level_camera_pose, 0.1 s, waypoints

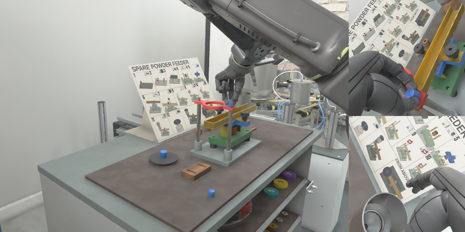R 290 226 1232, 0 100 0, -98 0 19, 81, tips 13 -11 103, 20 89 104, 5 89 105, -8 34 56, -18 33 50. L 158 196 792, -3 100 5, 32 6 -95, 7, tips 12 -29 104, 21 -49 105, 4 -48 105, -9 -36 47, -18 -35 43. Base. Camera 397, 0 29 96, 100 0 0
R573557558500600500402500519081t500500500i500500500m500500500r500500500l500500500 L540549448497600505532506405007t500500500i500500500m500500500r500500500l500500500 B500500500

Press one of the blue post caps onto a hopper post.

R573556558t500501500r500500499l500500499 L540549448497600505532506405010t500501500i500498500m500498500r500501500 B500501500
